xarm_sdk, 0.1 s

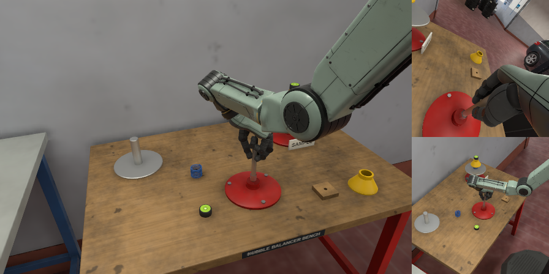R 555 87 147, -1 0 -100, -34 -94 0, 5, tips 19 41 149, 31 65 150, 8 65 150, -13 52 67. Base. Camera -183 350 669, 85 -13 -51, -17 -99 -4
arm.set_servo_cartesian([554.9, 87.3, 147.2, 179.8, 0.3, -19.9])
arm.set_gripper_position(35)
arm.move_thumb(19.2, 41.1, 148.6)
arm.move_index(30.8, 65.0, 150.0)
arm.move_middle(7.9, 64.8, 149.8)
arm.move_ring(-13.5, 52.0, 67.4)
base.move(0.0, 0.0, 0.0)

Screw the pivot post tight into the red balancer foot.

arm.set_servo_cartesian([553.9, 87.3, 148.0, 179.9, 0.5, -19.6])
arm.set_gripper_position(0)
arm.move_thumb(20.2, 54.1, 144.5)
arm.move_index(28.8, 57.9, 147.0)
arm.move_middle(7.9, 56.9, 145.8)
base.move(0.1, 0.0, 0.0)
